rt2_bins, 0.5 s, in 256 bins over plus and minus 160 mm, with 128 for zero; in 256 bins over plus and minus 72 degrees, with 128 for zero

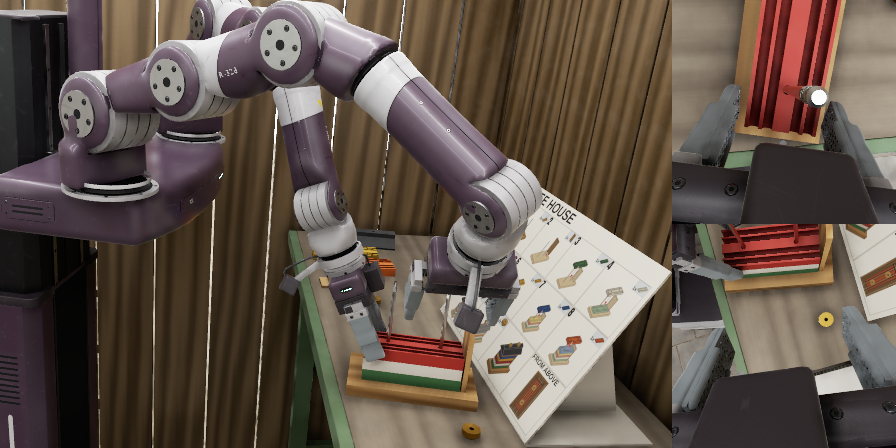R 542 -285 202, -6 58 -81, 99 11 0, 94. L 454 -142 73, 45 0 -89, 0 -100 0, 71. Base. Camera 440 -1078 555, -6 95 -31, 99 10 9

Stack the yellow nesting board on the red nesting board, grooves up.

0 128 128 128 128 128 128 0 116 129 153 128 128 128 42 128 128 128
